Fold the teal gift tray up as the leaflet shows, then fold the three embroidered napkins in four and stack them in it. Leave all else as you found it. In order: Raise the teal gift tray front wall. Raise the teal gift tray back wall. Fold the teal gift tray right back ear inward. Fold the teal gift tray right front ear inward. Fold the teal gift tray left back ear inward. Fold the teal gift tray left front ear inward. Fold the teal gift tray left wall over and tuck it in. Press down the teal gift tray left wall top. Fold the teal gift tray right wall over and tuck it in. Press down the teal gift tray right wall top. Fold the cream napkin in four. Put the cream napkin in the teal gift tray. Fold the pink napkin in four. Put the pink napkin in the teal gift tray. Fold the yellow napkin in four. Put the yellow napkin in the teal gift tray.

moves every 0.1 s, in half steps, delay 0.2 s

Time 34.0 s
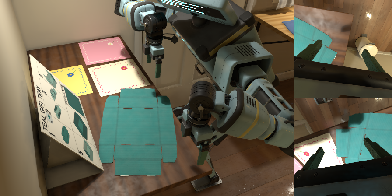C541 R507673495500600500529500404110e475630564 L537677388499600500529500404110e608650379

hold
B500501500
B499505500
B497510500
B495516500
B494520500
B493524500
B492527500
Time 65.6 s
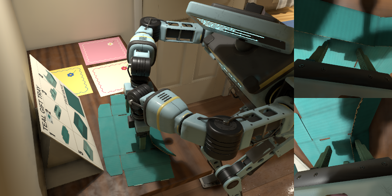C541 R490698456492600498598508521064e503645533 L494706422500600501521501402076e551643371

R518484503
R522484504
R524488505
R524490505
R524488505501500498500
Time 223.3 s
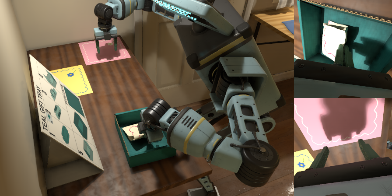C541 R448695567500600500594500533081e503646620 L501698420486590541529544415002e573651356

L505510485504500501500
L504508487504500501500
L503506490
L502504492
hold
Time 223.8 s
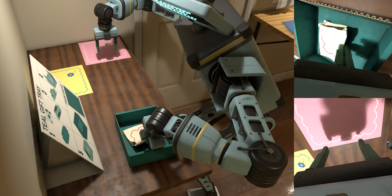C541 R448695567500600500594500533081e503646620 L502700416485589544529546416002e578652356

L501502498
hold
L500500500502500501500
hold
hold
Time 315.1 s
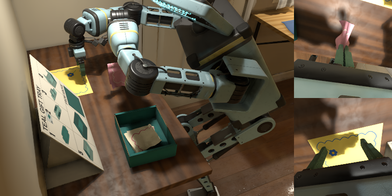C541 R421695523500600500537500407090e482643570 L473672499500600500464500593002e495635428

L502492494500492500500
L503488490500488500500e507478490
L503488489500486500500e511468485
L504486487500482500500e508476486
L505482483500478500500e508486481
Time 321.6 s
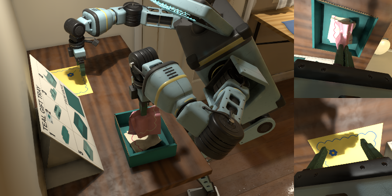C541 R421695523500600500537500407090e482643570 L497669421500600500533500405002e545633364

hold
hold
hold
hold
hold
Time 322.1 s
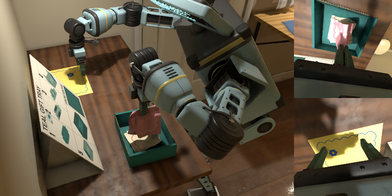C541 R421695523500600500537500407090e482643570 L497669421500600500533500405002e545633364

hold
hold
hold
hold
hold
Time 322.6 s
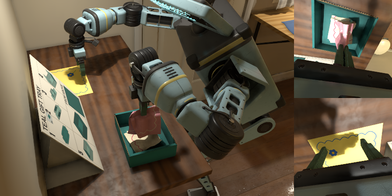C541 R421695523500600500537500407090e482643570 L497669421500600500533500405002e545633364

hold
hold
hold
hold
hold
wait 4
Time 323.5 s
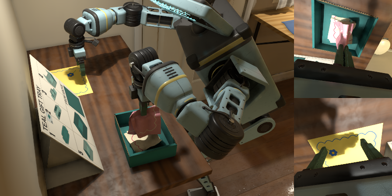C541 R421695523500600500537500407090e482643570 L497669421500600500533500405002e545633364

hold
hold
hold
hold
hold
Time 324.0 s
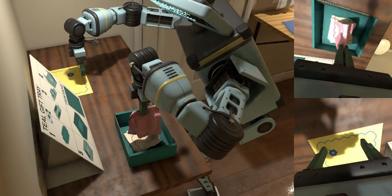C541 R421695523500600500537500407090e482643570 L497669421500600500533500405002e545633364

hold
hold
hold
hold
hold
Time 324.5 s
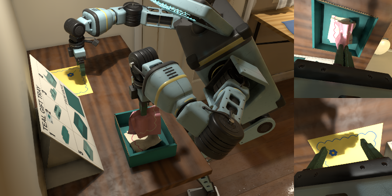C541 R421695523500600500537500407090e482643570 L497669421500600500533500405002e545633364

hold
hold
hold
hold
hold
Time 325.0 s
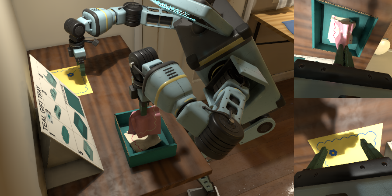C541 R421695523500600500537500407090e482643570 L497669421500600500533500405002e545633364

hold
hold
hold
hold
hold
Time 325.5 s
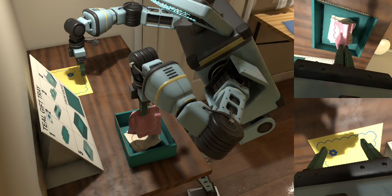C541 R421695523500600500537500407090e482643570 L497669421500600500533500405002e545633364

hold
hold
hold
hold
hold
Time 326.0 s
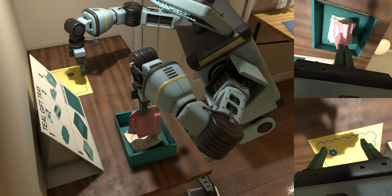C541 R421695523500600500537500407090e482643570 L497669421500600500533500405002e545633364

hold
hold
hold
hold
hold
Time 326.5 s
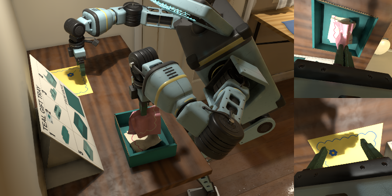C541 R421695523500600500537500407090e482643570 L497669421500600500533500405002e545633364

hold
hold
hold
hold
L499502502
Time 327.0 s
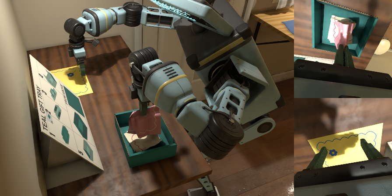C541 R421695523500600500537500407090e482643570 L497669421500600500533500405002e545633364

L499502504
L498504508
L494506513502500501500
L492508519504500501500
L494510521506500502500
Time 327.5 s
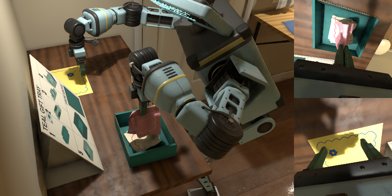C541 R421695523500600500537500407090e482643570 L496669422500600500533501405002e544633364

L493512523506500502500
L491510524506500502500
L490510526506500502500
L490508526506500502500
L492508525506500502500e489494507
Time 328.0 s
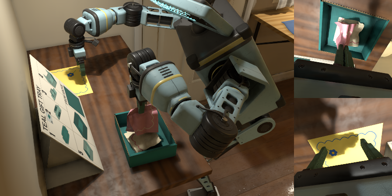C541 R421695523500600500537500407090e482643570 L494672428498600505532505406002e541634366

L492508525506500502500
L492508527505500504500
L490508526506498502500
L491510522506498502500
L494512521508500502500
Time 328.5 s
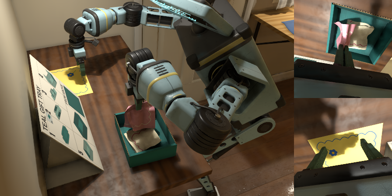C541 R421695523500600500537500407090e482643570 L492674435496599510532511406002e537633368

L494514519508500502500
L495516517508500502500
L495518515506500502500
L497514510504500501500
L498510506503500503500
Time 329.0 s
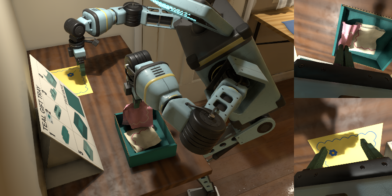C541 R421695523500600500537500407090e482643570 L490678441495598516532517407002e535635368

L499506502
L501504498502500501500
L502504492504500501500
L503506489504500501500
L504506487506500502500
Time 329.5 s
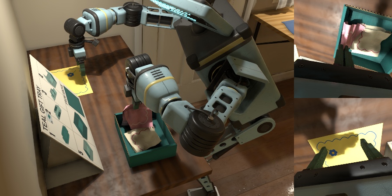C541 R421695523500600500537500407090e482643570 L489680441493598519532520407002e537637367

L505508485506500502500
L507510483506500502500
L507512483508500502500
L506512481508500502500
L506510481506500502500
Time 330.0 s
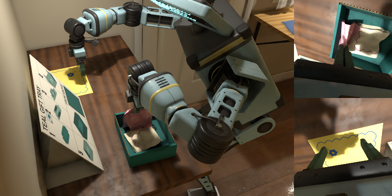C541 R421695523500600500537500407090e482643570 L491683437491597524531526409002e543640363

L505510483506500502500
L505512483506500502500
L507512483506500502500
L507512483506500502500
L506512481506500502500
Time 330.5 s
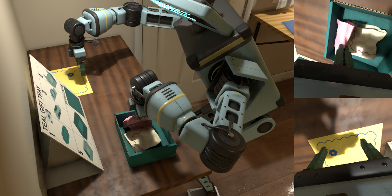C541 R421695523500600500537500407090e482643570 L492686432490595530531532410002e551644360

L506512481508500502500
L505512483508500502500
L507512483506500502500
L507512483506500502500
L505512483508500502500
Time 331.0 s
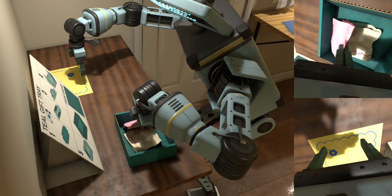C541 R421695523500600500537500407090e482643570 L494689427488593536530538412002e559648357

L505512483508500502500
L506512481506500502500
L508512481506500502500
L507512483506500502500
L505512483506500502500
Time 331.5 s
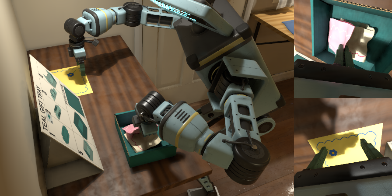C541 R421695523500600500537500407090e482643570 L496692422486590541529544415002e568650356

L506510481506500502500
L506510481506500502500
L507510483506500502500
L506508487506500502500
L503506489
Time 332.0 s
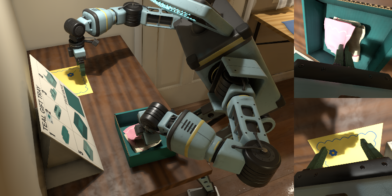C541 R421695523500600500537500407090e482643570 L498695417484587546528549417002e575652356

L502504492502500501500
L501502496502500501500
hold
L501500498
hold
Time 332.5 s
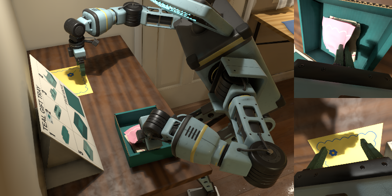C541 R421695523500600500537500407090e482643570 L498697415483586548528551419002e577653356

hold
hold
hold
hold
hold
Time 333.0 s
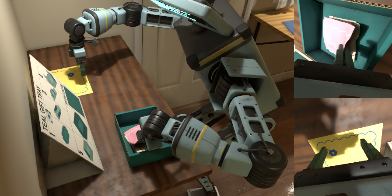C541 R421695523500600500537500407090e482643570 L498697415483586548528551419002e577653356

hold
hold
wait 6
L501500498
L501500496
L502502492
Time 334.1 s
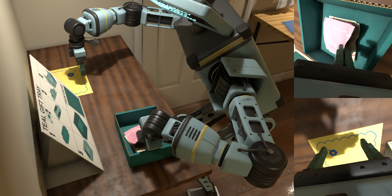C541 R421695523500600500537500407090e482643570 L498697415483586548528551419002e577653356

L502502492
L502500492
L502500494
hold
hold
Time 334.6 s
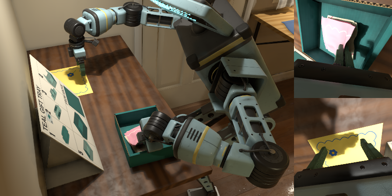C541 R421695523500600500537500407090e482643570 L499697413483586549528551419002e579653356

hold
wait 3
L500500500500500500514
hold
hold
hold
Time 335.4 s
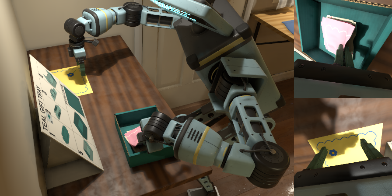C541 R421695523500600500537500407090e482643570 L499697413483586548528551419012e579653356

L501498498
L502494494
L503486489
L505478483
L505472483500500500503
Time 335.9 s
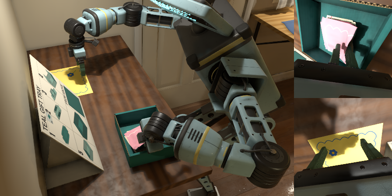C541 R421695523500600500537500407090e482643570 L499696412483586548528551419016e580653356

L504468487498500499500
L503466490492500498506
L502466494487500496500
L501466498481500492504
L501468498480500492500
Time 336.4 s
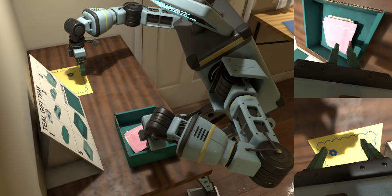C541 R421695523500600500537500407090e482643570 L501688408484588545528548417022e579652356

L500470500481500494504
L499472504483500495500
L497472511483500495504
Re498500499 L496474520483500495500e452474506
L494478525483500493504
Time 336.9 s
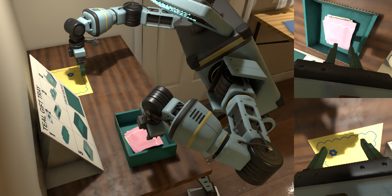C541 R421695523500600500537500407090e482643570 L501679409490595529531531410034e569648356

L493478529485500493500
L493484529487500496500
L495488524490500497500
L498494514494500498500
L500498506
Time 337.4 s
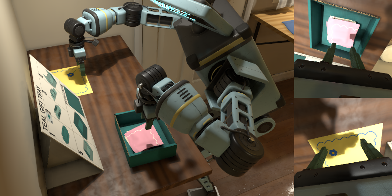C541 R421695523500600500537500407090e482643570 L499674416494599515532516407038e556642359

L499500502500500500503
hold
hold
hold
hold
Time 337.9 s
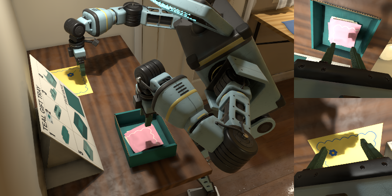C541 R421695523500600500537500407090e482643570 L499673417495599513532514406041e555641359

R500506500
R500514500
R500522500
R502526499
R502528499
R500528500
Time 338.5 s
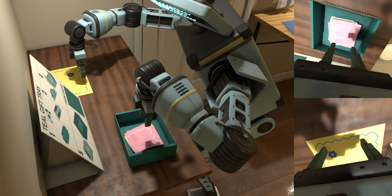C541 R422699523500600500537500407090e482646570 L499673417495599513532514406041e555641359

R500528500
R500528500
R500522500
R500516500
R500510500
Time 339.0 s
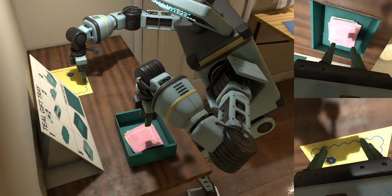C541 R422706523500600500537500407090e482650571 L499673417495599513532514406041e555641359

hold
R500502500500500500497
R500502500500500500496
hold
R500502500500500500503
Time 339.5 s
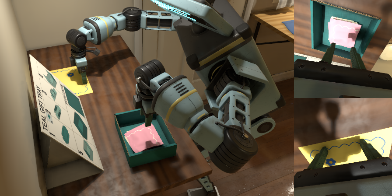C541 R422707523500600500537500407087e482650571 L499673417495599513532514406041e555641359

hold
hold
R502502501
R506502502
R511504505
R517504507
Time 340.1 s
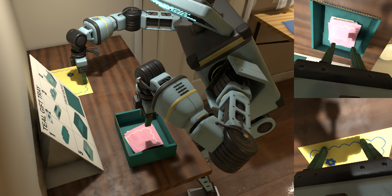C541 R422707523500600500537500407090e482650572 L499673417495599513532514406041e555641359

R522504509
R528504511e505492533
R531504514
R535504517501500498500
R535504515
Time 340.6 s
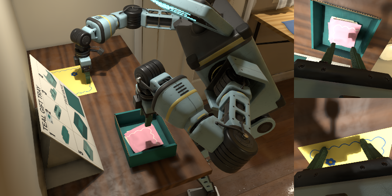C541 R428707525499600499537500407090e483649580 L499673417495599513532514406041e555641359

R535506515 L500500500
R535506515
R537506515
R537506515
R537506515
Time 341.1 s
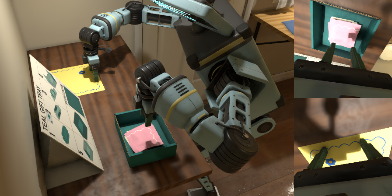C541 R437707529499600499537500407090e485649589 L499673417495599514532514406041e555641359

R537506515
R535506515e512492529
R535506515e511494526
R537506517e512502529
R537506517e513500527
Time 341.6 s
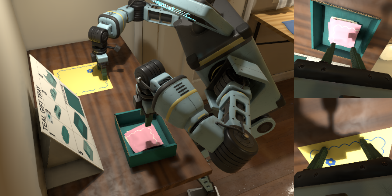C541 R446707532499600499537500407090e489648598 L499673417495599514532514406041e555641359

R537506515
R537506515
R537506515
R537506515
R537506515
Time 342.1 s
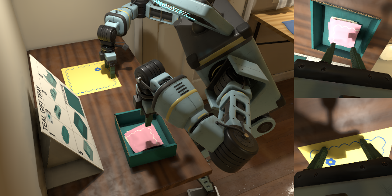C541 R456707536499600499537500407090e492647605 L499673417495599513532514406041e555641359

R537506515
R537506517
R537506515
R537506515
R537506515
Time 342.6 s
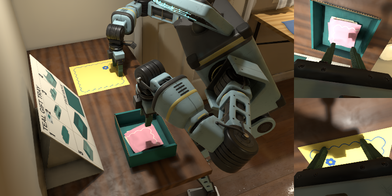C541 R466707540499600499537500407090e496648611 L499673417495599514532514406041e555641359

R537506515
R537506515e515496519
R535506515
R533506514
R531506514
